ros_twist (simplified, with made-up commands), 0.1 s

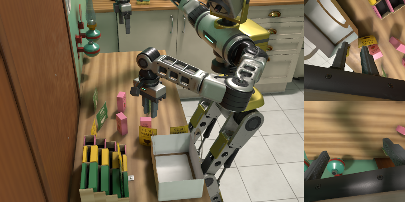R 380 -350 308, 0 0 -100, 0 100 0, 110. L 447 235 235, -1 3 -100, 44 -90 -3, 27. Base. Camera 732 1103 949, -26 -77 -59, -95 32 0

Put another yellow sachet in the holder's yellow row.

right_twist: {linear: {x: 0.000, y: 0.000, z: 0.000}, angular: {x: 0.00, y: 0.00, z: 0.00}}
right_gripper: {position: 0.110}
left_twist: {linear: {x: -0.246, y: -0.064, z: -0.082}, angular: {x: -0.06, y: 0.02, z: -1.22}}
left_gripper: {position: 0.027}
cmd_vel: {linear: {x: 0.000, y: 0.000}, angular: {z: 0.00}}
